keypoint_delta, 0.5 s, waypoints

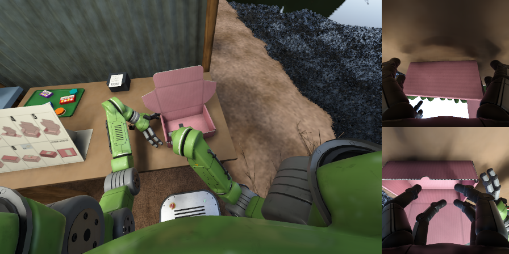R -42 550 297, -14 82 55, -96 3 -29, 64, tips 19 -54 147, 18 25 147, -18 25 147, -18 -5 147. L -167 642 373, 62 79 3, -10 4 99, 126, tips 18 91 136, 18 -90 136, -18 -90 136, -18 91 136. Base. Camera 674, 0 85 52, 100 0 0

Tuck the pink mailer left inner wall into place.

R444523475472502494515498505t500514500i500490500m500490500r500501500 L499500500500500500501500500i500500500m500500500r500500500 B500500500
